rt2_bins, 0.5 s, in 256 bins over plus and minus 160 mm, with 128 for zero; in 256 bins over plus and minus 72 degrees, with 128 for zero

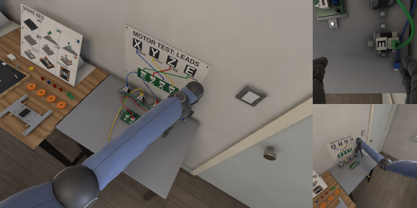R 943 -544 59, -9 2 -100, 97 -22 -9, 152, tips 0 -92 177, 15 91 178, -15 91 178. Base. Camera 493 -522 838, 54 12 -83, 43 -89 15

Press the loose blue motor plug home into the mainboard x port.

0 123 124 113 129 129 130 0 128 128 128 128 128 128 128 128 128 128 128 128
